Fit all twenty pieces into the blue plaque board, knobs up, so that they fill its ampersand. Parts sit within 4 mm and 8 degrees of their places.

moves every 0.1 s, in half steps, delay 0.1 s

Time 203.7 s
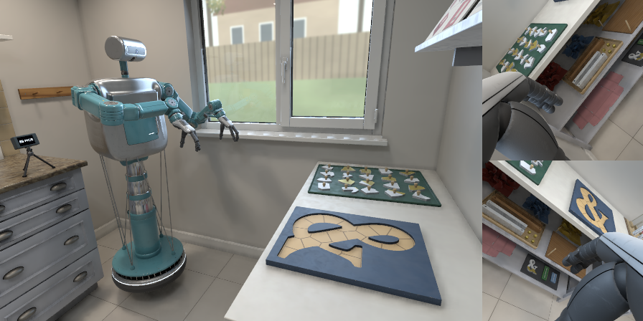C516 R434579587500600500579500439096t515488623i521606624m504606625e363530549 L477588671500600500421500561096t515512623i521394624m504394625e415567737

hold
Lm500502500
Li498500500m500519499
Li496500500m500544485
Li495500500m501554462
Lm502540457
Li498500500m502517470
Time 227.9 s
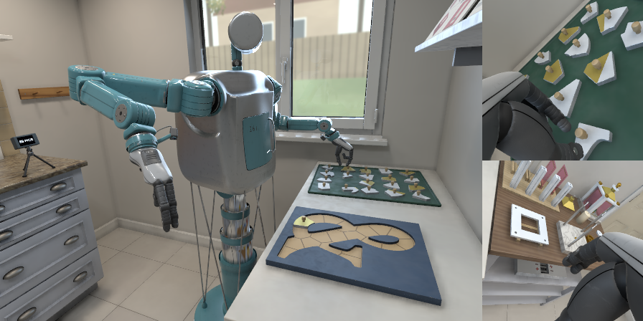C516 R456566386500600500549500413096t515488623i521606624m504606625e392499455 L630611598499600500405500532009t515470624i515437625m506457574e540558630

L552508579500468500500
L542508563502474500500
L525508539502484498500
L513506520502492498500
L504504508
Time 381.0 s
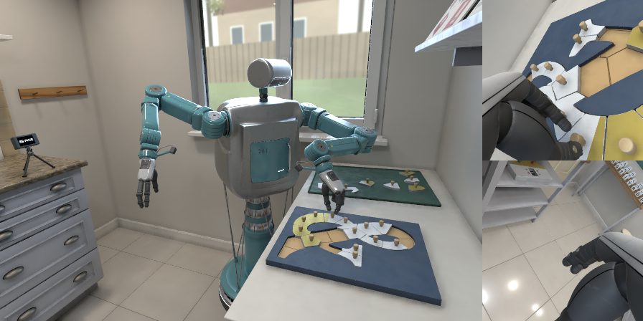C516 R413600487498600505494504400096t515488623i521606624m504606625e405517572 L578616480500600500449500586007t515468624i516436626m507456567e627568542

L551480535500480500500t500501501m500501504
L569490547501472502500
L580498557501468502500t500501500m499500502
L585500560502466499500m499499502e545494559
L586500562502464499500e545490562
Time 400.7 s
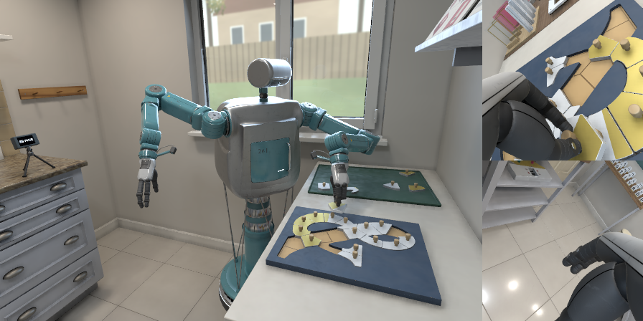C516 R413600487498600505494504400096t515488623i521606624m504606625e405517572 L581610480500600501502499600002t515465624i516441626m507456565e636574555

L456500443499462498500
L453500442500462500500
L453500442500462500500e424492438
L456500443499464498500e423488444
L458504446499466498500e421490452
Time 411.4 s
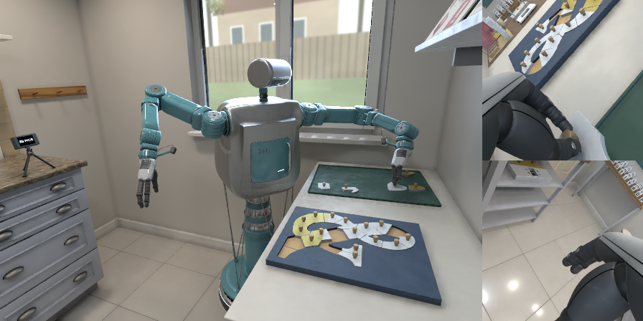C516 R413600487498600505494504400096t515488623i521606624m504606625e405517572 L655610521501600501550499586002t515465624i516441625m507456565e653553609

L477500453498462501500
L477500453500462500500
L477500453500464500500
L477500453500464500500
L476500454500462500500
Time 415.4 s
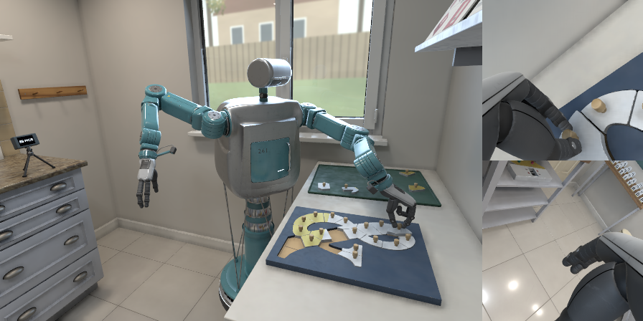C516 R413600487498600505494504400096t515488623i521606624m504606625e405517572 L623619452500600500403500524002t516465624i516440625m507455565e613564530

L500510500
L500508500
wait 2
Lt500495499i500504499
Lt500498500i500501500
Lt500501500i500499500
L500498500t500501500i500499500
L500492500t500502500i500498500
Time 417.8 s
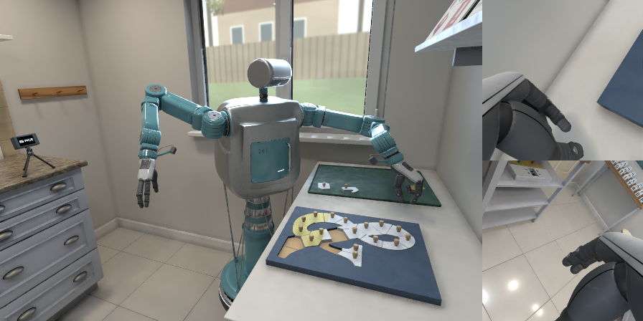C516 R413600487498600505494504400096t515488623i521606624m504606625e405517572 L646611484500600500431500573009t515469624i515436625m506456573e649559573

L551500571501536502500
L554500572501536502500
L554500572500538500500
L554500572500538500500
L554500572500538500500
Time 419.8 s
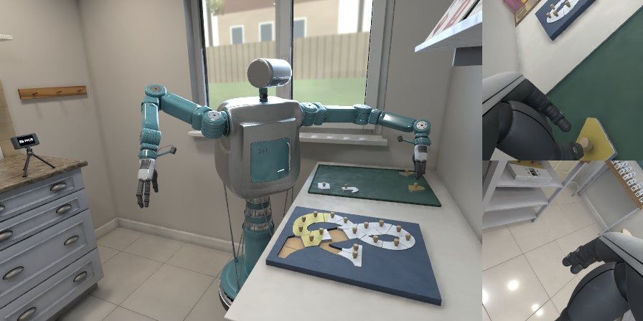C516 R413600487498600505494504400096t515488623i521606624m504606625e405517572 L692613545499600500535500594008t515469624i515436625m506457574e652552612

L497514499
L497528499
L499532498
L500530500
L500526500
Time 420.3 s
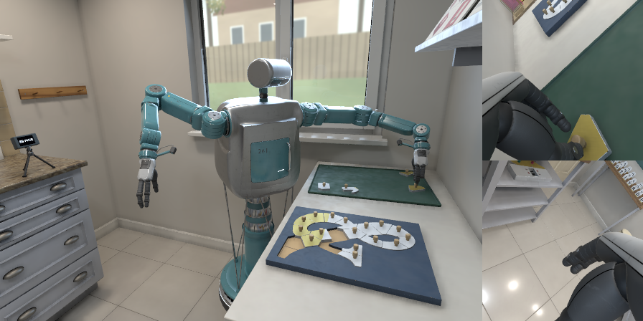C516 R413600487498600505494504400096t515488623i521606624m504606625e405517572 L692619545499600500535500594008t515469624i515436625m506457574e652553611

L500518500t500497500i500503500
L500512500t500495500i501505500
Lt500495500i501505500
Lt500495500i501506500
Lt500497499i500503499
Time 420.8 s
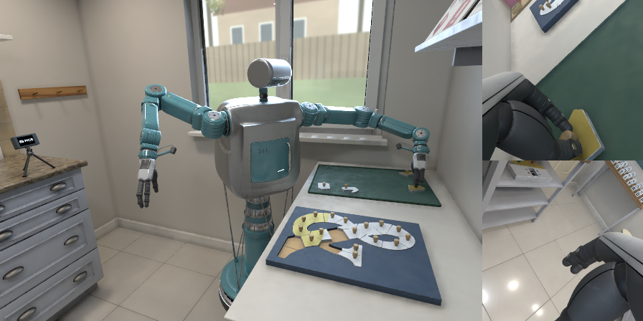C516 R413600487498600505494504400096t515488623i521606624m504606625e405517572 L692622545499600500535500594003t515466625i516440626m506457574e652555610

Lt501494497i501507497m500500498
Lt501493497m500500497
Lt501492498i501507498m500500497
Lm500500497
L500490500m500500497
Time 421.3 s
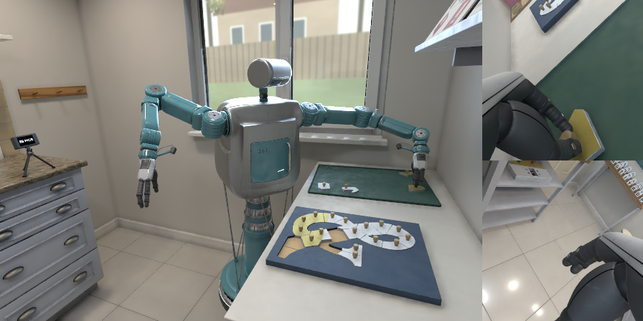C516 R413600487498600505494504400096t515488623i521606624m504606625e405517572 L692622545500600500535500594002t515465624i516441625m506456571e652555610

L499480498
L498466497m500500497
L494458495502498499500
L480456485500490500500m500500497
L464460472500484500500
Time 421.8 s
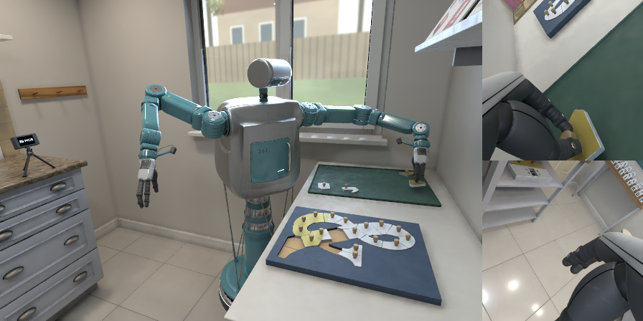C516 R413600487498600505494504400096t515488623i521606624m504606625e405517572 L691615544500600501534499594002t515465624i516441626m506456567e652552612

L444474454500476500500
L429488439500468500500
L423498434500464500500
L419498432500464500500
L415500430498464501500
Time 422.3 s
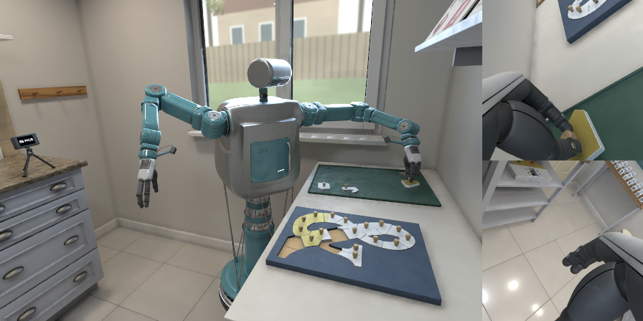C516 R413600487498600505494504400096t515488623i521606624m504606625e405517572 L674610530501600501508499600002t515465624i516441626m507456565e651549618

L415500430498464501500
L418500430498462501500e511510456
L419498432498462501500
L420498429498462501500
L418500430500462500500
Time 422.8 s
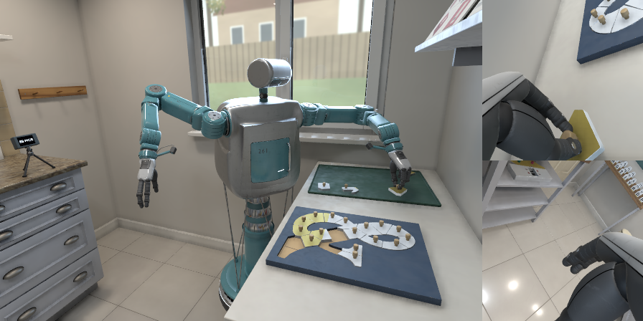C516 R413600487498600505494504400096t515488623i521606624m504606625e405517572 L651610511500600501475499597002t515465624i516441626m507456565e653552608

L420498429500462500500
L421500431500462500500
L419500432497462499500
L418500430497462499500e470520378
L416500431500464500500
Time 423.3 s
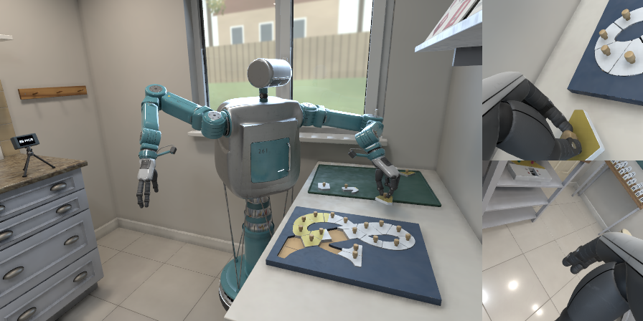C516 R413600487498600505494504400096t515488623i521606624m504606625e405517572 L629610492500600500443500582002t515465624i516441626m507456565e651560581

L418500430500464500500
L418500430500464500500
L416500431500464500500
L416500431500464500500e406504395
L418500433500464500500e398498405
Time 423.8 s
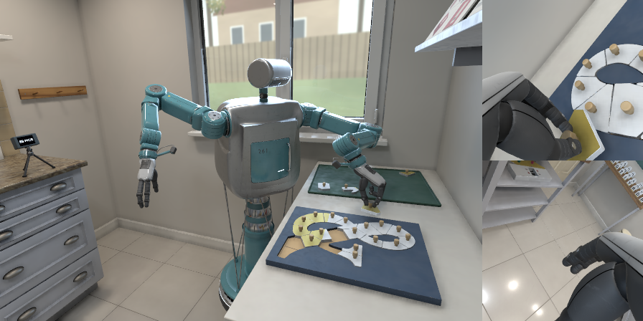C516 R413600487498600505494504400096t515488623i521606624m504606625e405517572 L607610473499600500419499558002t515465624i516441626m507456565e635565548

L421498435500466500500e395496417
L428498440500470500500
L445496455499478498500
L464496472499484498500
L481496484
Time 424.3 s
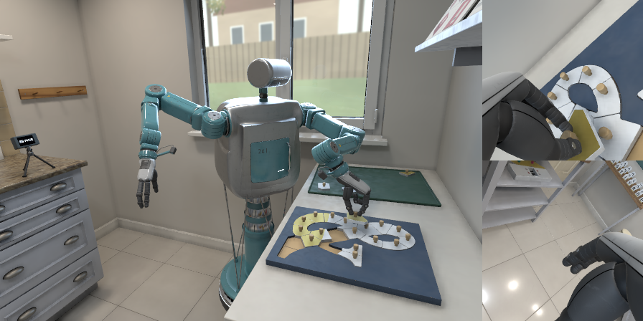C516 R413600487498600505494504400096t515488623i521606624m504606625e405517572 L589609458500600501406500534002t515465624i516441626m507456565e608564528

L493496493498498501500
hold
hold
hold
B500498499
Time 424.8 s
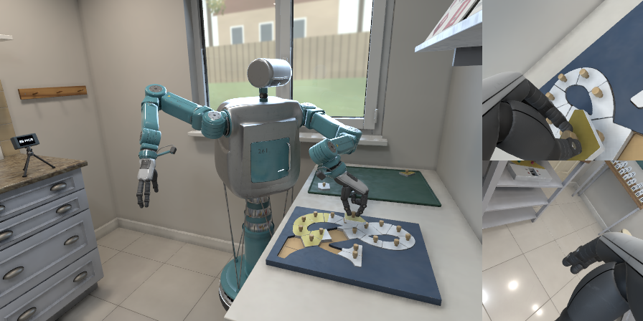C516 R413600487498600505494504400096t515488623i521606624m504606625e405517572 L587609457499600500405500532002t515465624i516441626m507456565e604563526

B498490492
B494477480
B489463467
B486454460
B486453459
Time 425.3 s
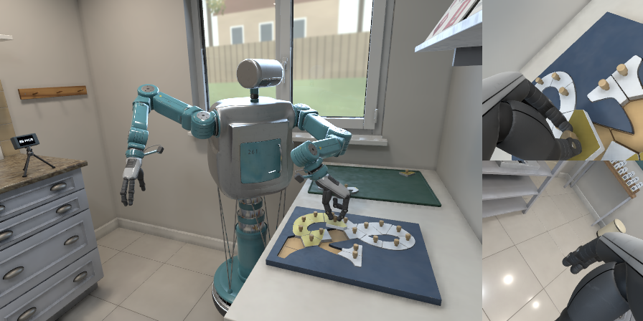C516 R394600493498600505486504401096t515488623i521606624m504606625e394517577 L565609450499600500408499539002t515465624i516441626m507456565e591563520

B488460464
B492472475
B497488489
hold
hold
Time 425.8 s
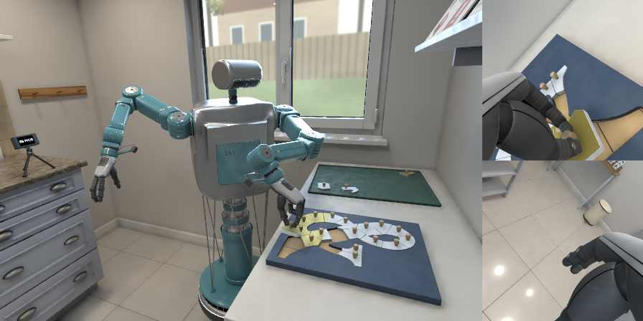C516 R368601503500600505477504403096t515488623i521606624m504606625e374517589 L534608444500600500412500548002t515465624i516441626m507456565e563563509

hold
hold
hold
hold
L503514500
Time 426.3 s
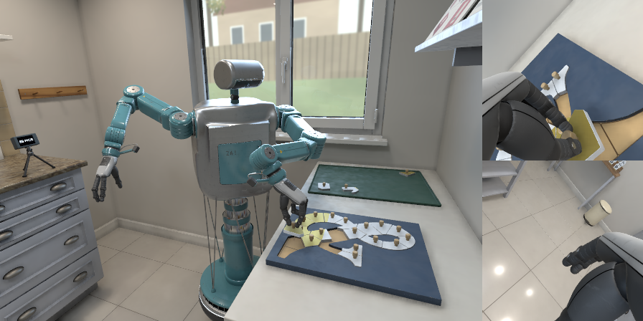C516 R370600503499600505477504403096t515488623i521606624m504606625e375517588 L536609444499600500412500547002t515465624i516441626m507456565e564563509

L501528499500498500500
L503536500500496500500
L503532500
L501518499
L500506500
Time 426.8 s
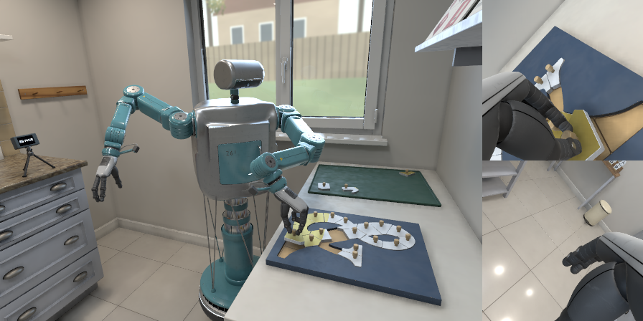C516 R369600503499600505477504403096t515488623i521606624m504606625e375517588 L536616444499600500411499546002t515465624i516441626m507456565e563566510

hold
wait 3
L503504500501498499500
L503510500
L501510501
L500508500
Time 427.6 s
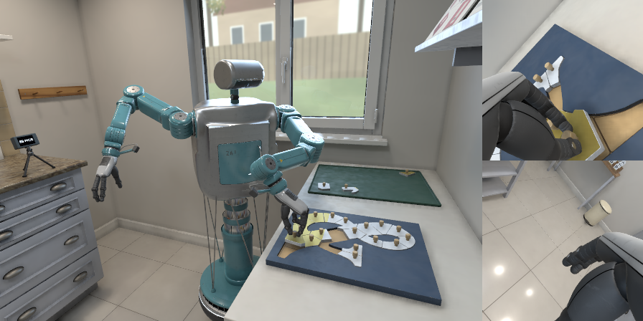C516 R369600503499600505477504403096t515488623i521606624m504606625e375517588 L537617444500600501411500545002t515465624i516441626m507456565e563567510

L500508500
L500510500
L500510500
L500510500
L500508500
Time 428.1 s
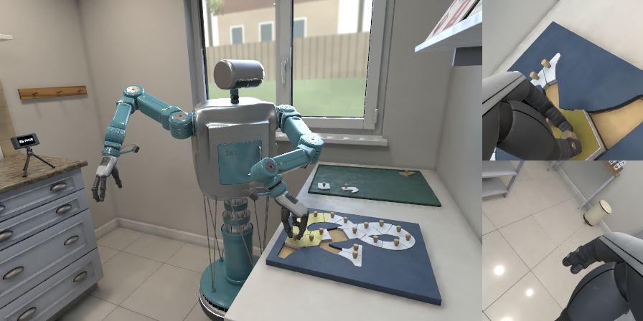C516 R369600503499600505477504403096t515488623i521606624m504606625e375517588 L537619444500600501411500545002t515465624i516441626m507456565e563568510

L499508501
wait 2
Lt501495499i501506499m500499499
L500502500t500498500i500502500m500500499
Lt500501500i500499500m500501500
L500502500499500501500t500501500m500501501
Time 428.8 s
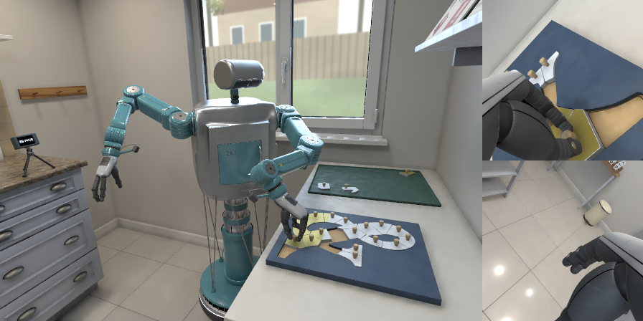C516 R369600503499600505477504403096t515488623i521606624m504606625e375517588 L537621444500600500411500545003t515465625i516440626m507456564e562569511

Lt500502499i500498499
L500498500t500503500i500498500
L500492500t500504500i499497500
L500484500m500500502
L500474500m500499504
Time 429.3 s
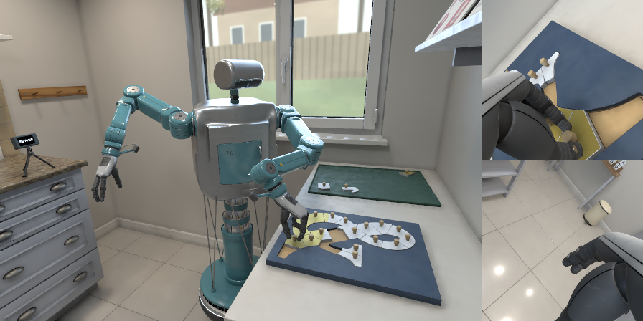C516 R369600503499600505477504403096t515488623i521606624m504606625e375517588 L537620444500600500411500545008t515469624i515437626m507457566e563569511

L501468501m500500504
L508466509501506499500m500499504
L515470519500512500500m500499503
L526480533500522500500m500500502e568492515
L533490546500530500500m499500502
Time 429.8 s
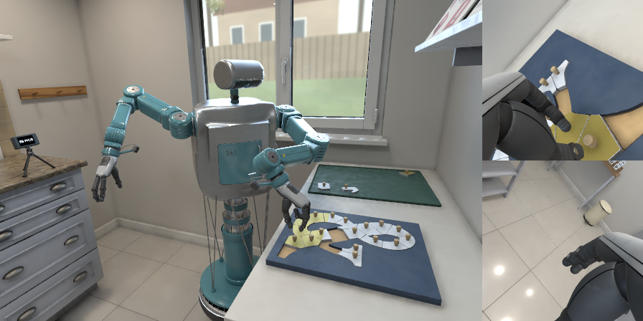C516 R369600503499600505477504403096t515488623i521606624m504606625e375517588 L539612447500600500414500551010t515470624i515436626m507456571e568566511

L540498553500534500500
L543500556500536500500m500500502
L543500559503538500500
L543500559503538500500
L543500559500538500500
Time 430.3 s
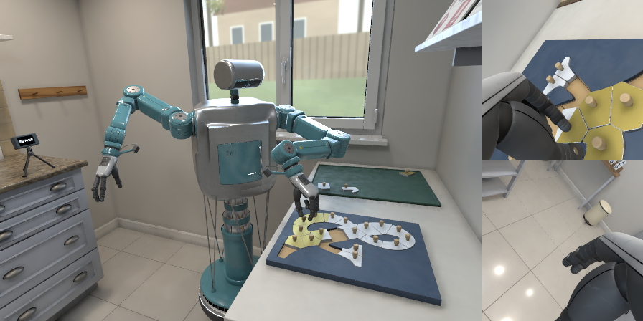C516 R369600503499600505477504403096t515488623i521606624m504606625e375517588 L550611462500600500435500576010t515470624i515436626m506456574e592567522

L543500559500538500500e575486569
L543502559503536500500
L542500557503536500500
L542500557501538501500
L544500557500538500500
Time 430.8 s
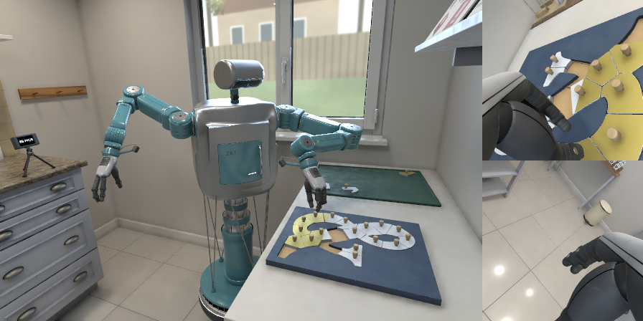C516 R369600503499600505477504403096t515488623i521606624m504606625e375517588 L562611478500600500466500594010t515470624i515436626m507456574e612564541

L544500557500538500500
L543500556501538501500
L543500556501536501500
L543500559500536500500
L543502559500538500500
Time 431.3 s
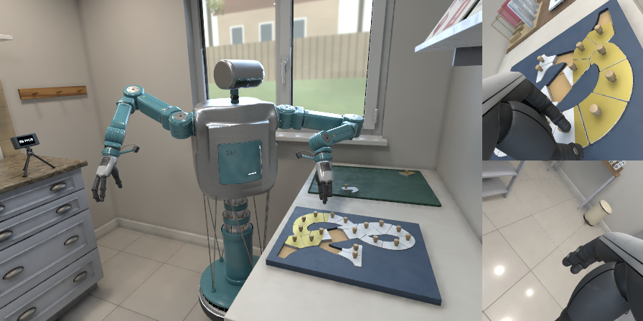C516 R369600503499600505477504403096t515488623i521606624m504606625e375517588 L573611493500600500500500600010t515470624i515436626m507456574e624558568

L543502559501538501500
L544500557501538501500
L544500557501538499500
L544500557501538499500
L544500557500538500500
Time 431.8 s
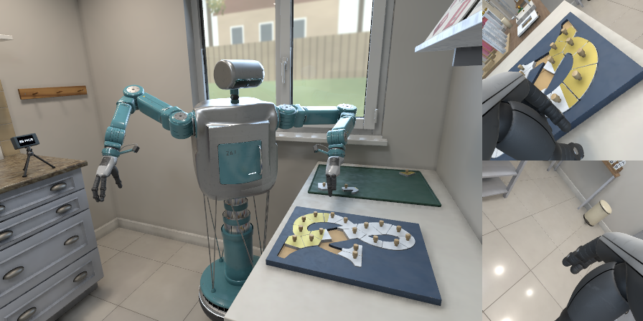C516 R369600503499600505477504403096t515488623i521606624m504606625e375517588 L585611509500600500535500594010t515470624i515436626m507456574e625549593

L544500557500538500500
L542502557500540500500
L542500557501540501500e487492541
L543500559503540500500
L542500557500540500500
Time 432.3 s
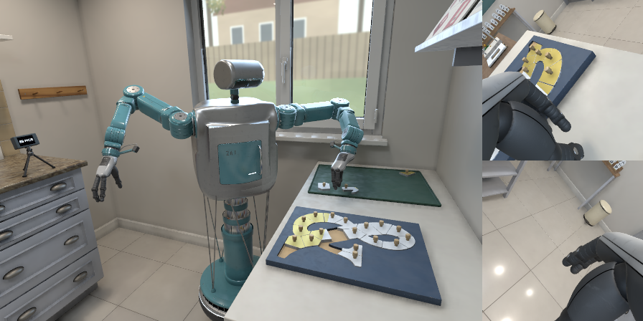C516 R369600503499600505477504403096t515488623i521606624m504606625e375517588 L597611525500600500565500576010t515470624i515436626m507456574e621543608

L542500557500538500500
L542500557500538500500
L542500557500540500500
L544502557501538499500
L543506556501536499500
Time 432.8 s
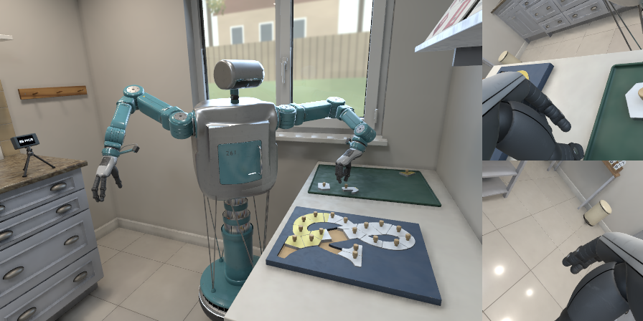C516 R369600503499600505477504403096t515488623i521606624m504606625e375517588 L608611540499600500588501548010t515470624i515436626m507456574e619542614

L536508549501532499500
L528510540500526500500
L518510524500518500500
L510506513
L504504504501502499500
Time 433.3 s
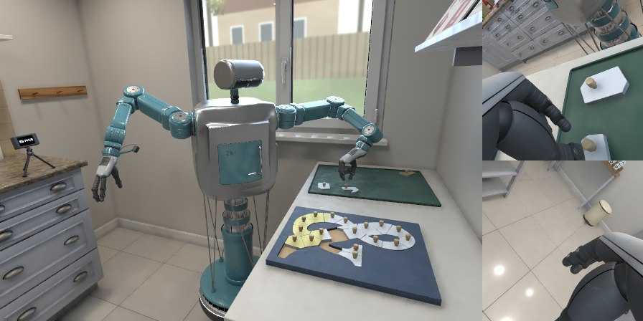C516 R369600503499600505477504403096t515488623i521606624m504606625e375517588 L616613550499600499596501527010t515470624i515436626m507456574e618541615

hold
hold
hold
L499512499
L497524500
L499530501
